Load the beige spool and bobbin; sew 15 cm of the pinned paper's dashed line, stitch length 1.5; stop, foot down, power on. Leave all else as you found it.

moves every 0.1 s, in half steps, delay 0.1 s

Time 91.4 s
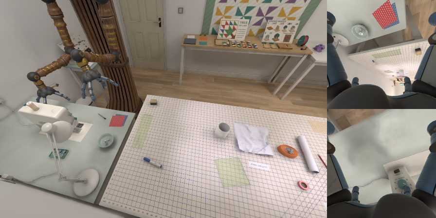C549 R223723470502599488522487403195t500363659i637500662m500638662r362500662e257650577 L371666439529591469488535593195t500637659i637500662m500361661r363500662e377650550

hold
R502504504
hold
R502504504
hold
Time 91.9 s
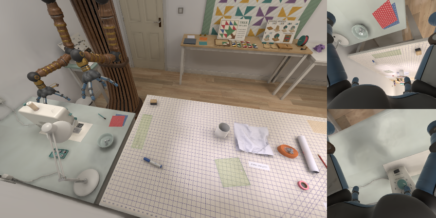C549 R223723470502599487522487403195t500363659i637500662m500638662r362500662e258650577 L371666439529591469488535593195t500637659i637500662m500361661r363500662e377650550

Rm501498501
hold
hold
hold
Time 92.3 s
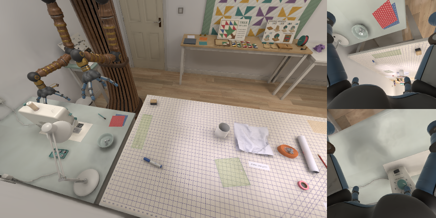C549 R223723470502599487522487403195t500363659i637500662m500638662r362500662e258650577 L371666439529591469488535593195t500637659i637500662m500361661r363500662e377650550

hold
R506496504
R510490503
R510484503m500499501
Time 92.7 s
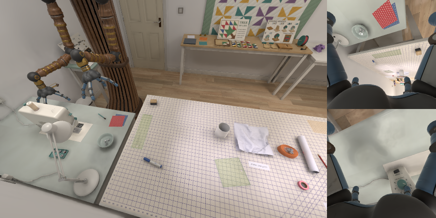C549 R224723470502599488522488403195t500363659i637500662m500637662r362500662e258650577 L371666439529591469488535593195t500637659i637500662m500361661r363500662e377650550

R510478505m500501500
R513476521500500500500m499502499
R516474535498500498500
R519468547496500498500
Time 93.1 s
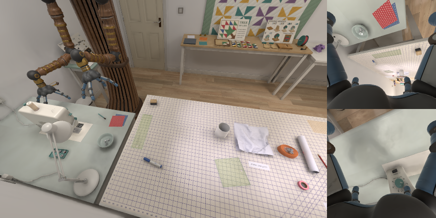C549 R226719472502599489522489403195t500363659i637500662m500637662r362500662e259650578 L371666439529591469488535593195t500637659i637500662m500361661r363500662e377650550

R519466549
R515474541498500500500
R510484527
R505494514
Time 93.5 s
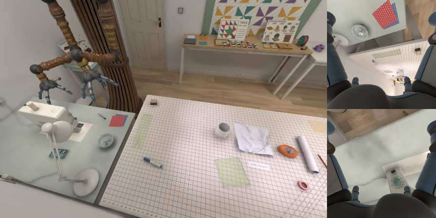C549 R230712481502599486522486403195t500363659i637500662m500638662r362500662e264651588 L371666440529591469488535593195t500637659i637500662m500361661r363500662e377650550

hold
hold
R500498502
hold
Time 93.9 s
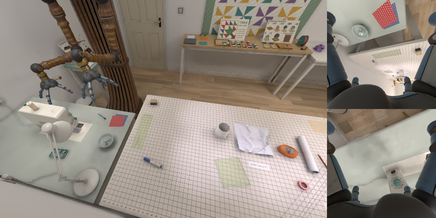C549 R230711482502599487522486403195t500363659i637500662m500638662r362500662e265651590 L371666439529591469488535593195t500637659i637500662m500361661r363500662e377650550

hold
hold
hold
hold
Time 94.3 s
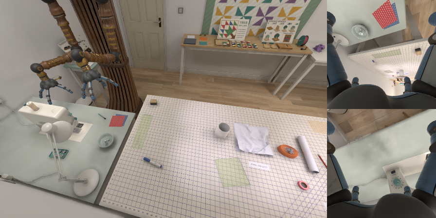C549 R230711483502599487522486403195t500363659i637500662m500638662r362500662e265651590 L371666439529591469488535593195t500637659i637500662m500361661r363500662e377650550

Rt500501502i500500501m500499501r501500501
R502498504t500507507i493500506m500492506r507500506
Rt500518514i483500512m500482512r517500512
Rt500523516i476500514m500476514r524500514
Rt500521513i479500512m500479512r522500512
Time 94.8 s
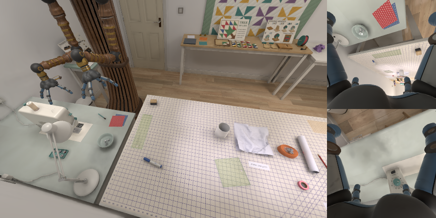C549 R230711483502599487522486403195t500375669i627500670m500627670r372500670e265651590 L371666439529591469488535593195t500637659i637500662m500361661r363500662e377650550

hold
Rr506500503
Rt500500501i497500501
Rt500499500
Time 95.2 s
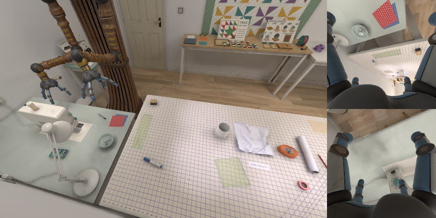C549 R230711483502599487522486403195t500392679i611500679m500610679r390500679e265651590 L371666439529591469488535593195t500637659i637500662m500361661r363500662e377650550

Rt500504500i494500500m500494500r506500500 L494498504500504500500
Rt500511500i489500500m500489500r512500500 L481498509502512500500
Rt500511500i489500500m500489500r512500500 L465498512502522500500
Rt500508499i490500499m500489499r511500499 L453496515502530498500
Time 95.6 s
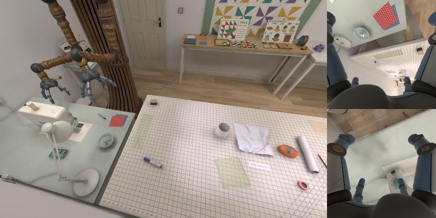C549 R230711483502599487522486403183t500399680i601500679m500601679r399500679e265651590 L368666440527591468494535594195t500637659i637500662m500361661r363500662e377650550

Rt500506500i490500500m500489500r511500500 L447496517504534498500
Rt500505500i489500500m500489500r512500500 L443496518504534498500
Rt500506500i488500500m500488500r513500500 L443496518504536500500
Rt500507500i489500500m500489500r512500500 L443496518504536500500
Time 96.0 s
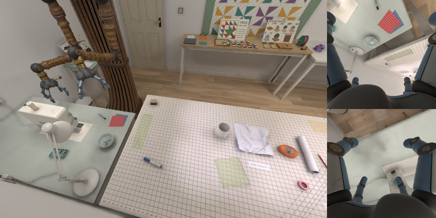C549 R230711483502599487522486403162t500407679i589500679m500588679r413500679e265651590 L355665443520591464519532593195t500637659i637500662m500361661r363500662e377650553

Rt500508500i489500500m500489500r512500500 L443498518504536500500
Rt500508500i488500500m500488500r512500500 L443498518506534498500
Rt500509500i488500500m500488500r512500500 L443496518506534498500
Rt500509500i488500500m500488500r512500500 L445496518504536500500
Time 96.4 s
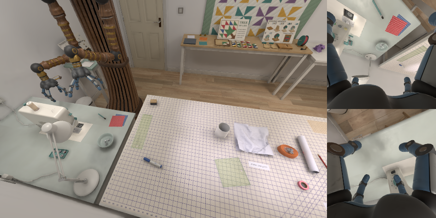C549 R230711483502599487522486403138t500417679i575500679m500574679r428500679e265651590 L342665447512592464544528585195t500637659i637500662m500361661r363500662e376650554

Rt500510500i488500500m500488500r512500500 L443496518504536500500
Rt500509500i488500500m500488500r512500500 L443496518504536500500
Rt500510500i488500500m500488500r512500500 L443496516504534500500
Rt500511500i488500500m500488500r512500500 L445496516504534500500
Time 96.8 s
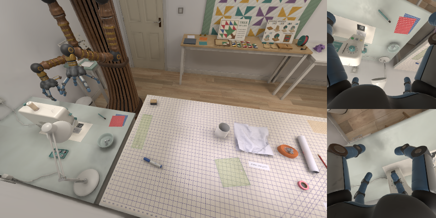C549 R230711483502599487522486403112t500429679i560500679m500560679r442500679e265651590 L329664450503593464566525571195t500637659i637500662m500361661r363500662e375650553

Rt500512500i487500500m500487500r512500500 L443496518506536500500
Rt500513500i494500500m500494500r505500500 L445496518506536500500
Rt500513500i494500500m500494500r505500500 L453496515504530500500
Rt500513500i496500500r502500500 L463496512502524500500
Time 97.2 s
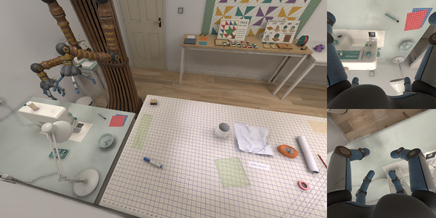C549 R230711483502599487522486403084t500444679i548500679m500548679r453500679e265651590 L316664454495595468583522551195t500637659i637500662m500361661r363500662e373649549

Rt500506498i489500497m500489497r511500497 L476498508502516500500
Rt500502500i498500500m500499500r501500500 L490498505
Rt500502500
hold
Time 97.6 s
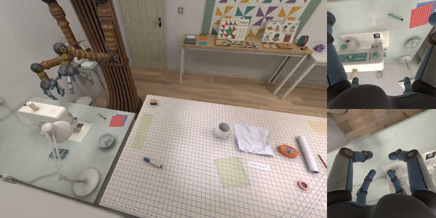C549 R230711483502599487522486403070t500452679i542500678m500542678r459500678e265651590 L311664455493595470588520543195t500637659i637500662m500361661r363500662e372649547

hold
Ri501500500
R506500502498500498500
R514504501498502494500
R522506501495504490500
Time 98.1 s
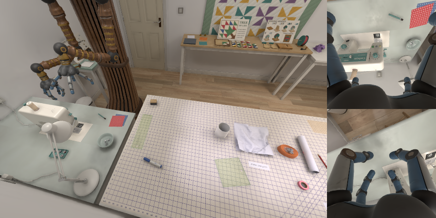C549 R231711483503599486522486403070t500455679i544500679m500545679r456500679e265651590 L312664455492595470588521544195t500637659i637500662m500361661r363500662e372649547

R530508502493506486500
R538510504493510482500
R546512505493512478500
R552510505490514477500
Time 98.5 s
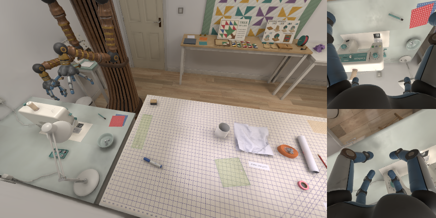C549 R237713483512598482515480403070t500455679i545500679m500545679r456500679e267651593 L312664455492595470588521544195t500637659i637500662m500361661r363500662e372649547

R559510506490516473500e510500527
R563506506490518469500e506498530
R565502508490522465500e508498534
R563498510492524462500e510496535
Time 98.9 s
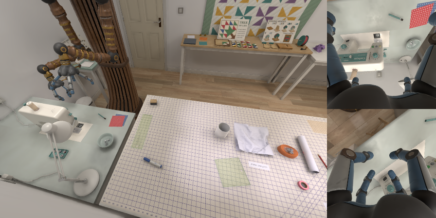C549 R250716483528592473498473404070t500455679i545500679m500545679r456500679e269650599 L312664455492595470588521544195t500637659i637500662m500361661r363500662e372649547

R563494512491526458500e510496537
R557488512493530456500e511494541
R551484515495532454500e509492544
R545478515495532454500e507490546
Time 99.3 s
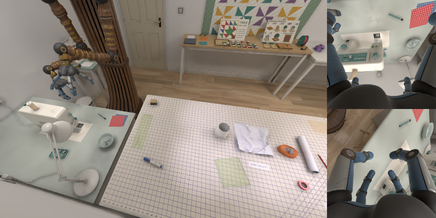C549 R264714485547579461470472409070t500455679i545500679m500545679r456500679e272649608 L312664455492595470588521544195t500637659i637500662m500361661r363500662e372649547

R535474516497534452500e505490548
R525470518499536450500e503490548
R513468521501536450500e503488548
R503468522503536452500e501486548
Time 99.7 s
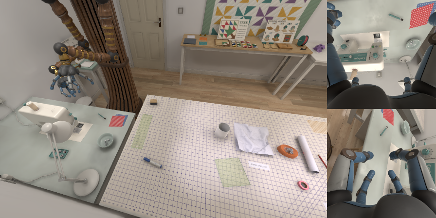C549 R272708487560559446440488421070t500455679i545500679m500545679r456500679e273647619 L312664455492595470588521544195t500637659i637500662m500361661r363500662e372649547

R493466520503536452500e499486546
R483466521503534452500e497484546
R475468524503534454500e495484544
R468472524505532456500e495484544
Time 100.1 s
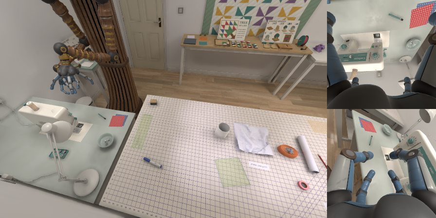C549 R271700491561539431422516440070t500455679i545500679m500545679r456500679e273644629 L312664455492595470588521544195t500637659i637500662m500361661r363500662e372649547

R462474525505530460500e495484540
R460474525504528462500e494484536
R458476525504528464500e494484534
R457480523504526468500e494486530
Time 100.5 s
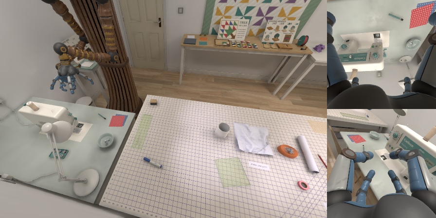C549 R263694495553525419419544460070t500455679i545500679m500545679r456500679e272640638 L312664455492595470588521544195t500637659i637500662m500361661r363500662e372649547

R461484521502522472500e494486526
R463486520502518476500e493488522
R469488518503516480500e495490518
R475490514501514484500e497494514
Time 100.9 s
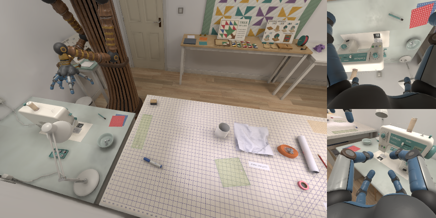C549 R253690500544517412426562475070t500455679i545500679m500545679r456500679e270637645 L312663455492595470588521544195t500637659i637500662m500361661r363500662e372649547

R481494511499510488500e497496510
R489496509499506492500
R496496504500502496500
R500498502
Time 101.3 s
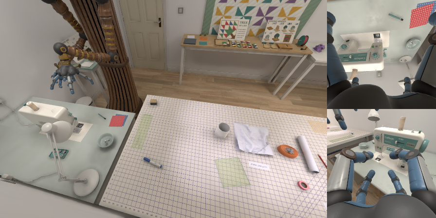C549 R248689502539514409431570481070t500455679i545500679m500545679r456500679e270636647 L312664455492595470588521544195t500637659i637500662m500361661r363500662e372649547

hold
hold
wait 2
B500501500
B499504500
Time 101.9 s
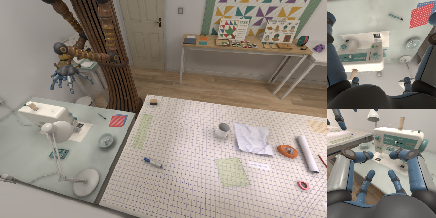C549 R248688502539514409431570481070t500455679i545500679m500545679r456500679e270636647 L312664455492595470588521544195t500637659i637500662m500361661r363500662e372649547

B498510500
B497516501
B495522501
B494527500
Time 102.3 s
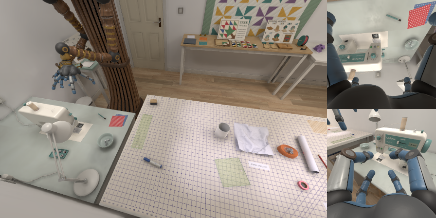C549 R253689502539514409431570481070t500455679i545500679m500545679r456500679e274636647 L316664455493595470588520544195t500637659i637500662m500361661r363500662e376649547

B494532500
B493537501
B491542501
B490546500
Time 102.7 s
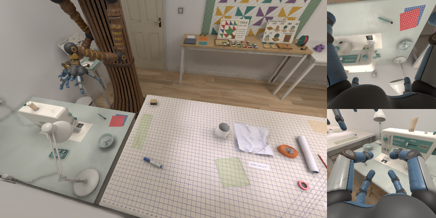C549 R268689501539514409431570481070t500455679i545500679m500545679r456500679e288636647 L332664454493595470587521544195t500637659i637500662m500361661r363500662e390649547

B490550501
B489554501
B489557501
B488561501
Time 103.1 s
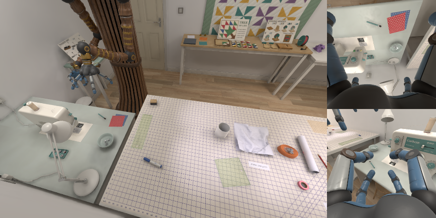C549 R292688501539514409431570481070t500455679i545500679m500545679r456500679e310636646 L356664454493595470587521544195t500637659i637500662m500361661r363500662e412649547

B487564501
B486566501
B486567501
B486569501
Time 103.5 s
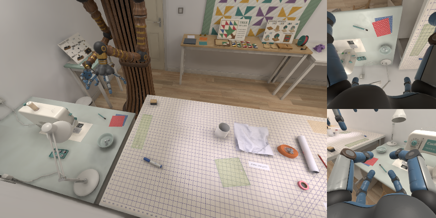C549 R321688500539514409431570481070t500455679i545500679m500545679r456500679e338636646 L385664453493595470587521544195t500637659i637500662m500361661r363500662e441649546

B486570501
B486571501
B486571501
B486571501
